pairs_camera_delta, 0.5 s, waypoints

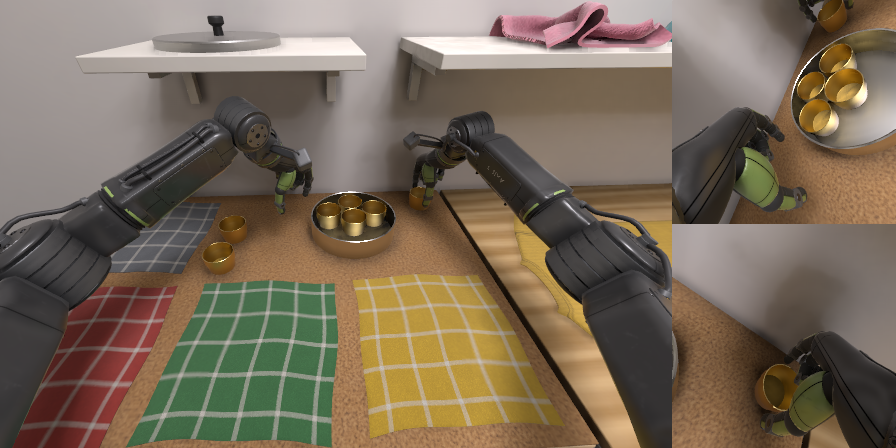R 218 -81 721, -5 79 61, -6 -61 79, 48, tips 15 4 124, 15 90 125, 6 44 74, -10 40 66, -22 39 59. L -92 -54 616, -11 74 67, -55 52 -66, 44, tips 15 -6 124, 15 -87 125, 6 -44 74, -10 -40 66, -21 -39 59. Base. Head -3 38. Camera 1222, 0 -79 -62

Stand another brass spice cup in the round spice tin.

R: position x=-1 y=+0 z=+0 grip=-1 thumb thumb_x=+0 thumb_y=+0 thumb_z=+0 index index_x=+0 index_y=+0 index_z=+0 middle middle_x=+0 middle_y=+0 middle_z=+0 ring ring_x=+0 ring_y=+0 ring_z=-1 little little_x=+0 little_y=+0 little_z=+0 | L: position x=-123 y=+25 z=-12 rotation rx=-1.6 ry=+23.7 rz=+16.5 grip=+1 thumb thumb_x=+0 thumb_y=+0 thumb_z=+0 index index_x=+0 index_y=+0 index_z=+0 middle middle_x=+0 middle_y=+0 middle_z=+0 ring ring_x=+0 ring_y=+0 ring_z=+0 little little_x=+1 little_y=-1 little_z=+0 | base forward=+0 left=+0 turn_left=+0.0
